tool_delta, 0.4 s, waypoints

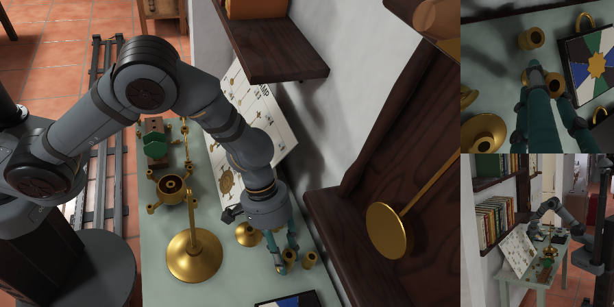R 162 686 284, 35 87 -35, 61 -49 -62, 37. Base. Camera 726, 4 75 66, 100 -5 0

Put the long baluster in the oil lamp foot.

R454513364502490519489
